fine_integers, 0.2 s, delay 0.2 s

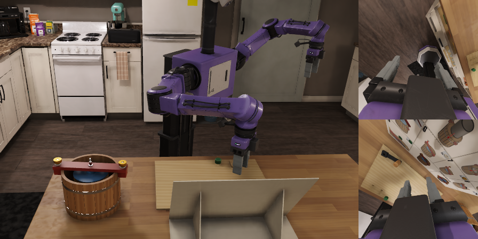R 546 -492 1086, -1 1 -100, 10 -100 -1, 42. L 486 316 1221, 0 1 -100, 0 -100 -1, 94. Base. Camera 966 -1396 1695, -55 73 -41, 79 61 3
54586,-49190,108593,-31238,-1518,91,4236,48619,31624,122140,-31353,46,-37,9400,0,0,0

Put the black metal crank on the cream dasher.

54440,-48524,109034,-31297,-1540,64,4236,48386,32440,122056,-31419,35,-63,9400,-8,0,8
